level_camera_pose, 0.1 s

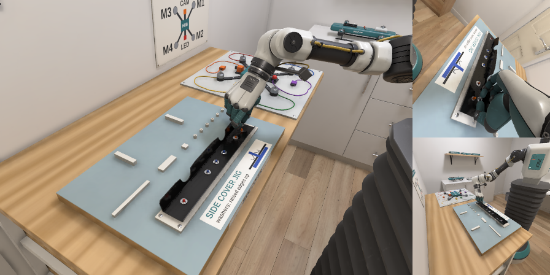R 107 408 593, -12 99 9, -59 0 -81, 2, tips 17 34 106, 19 57 108, 7 45 63, -10 43 56, -22 42 51. Base. Camera 459, 2 61 80, 100 -4 0
R527602398488599509441500419002t500500500i500500500m500500500r500500500l500500500 B500500500

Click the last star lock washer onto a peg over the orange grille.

R527602398488599509441500419000t501505497i501495497l501500500
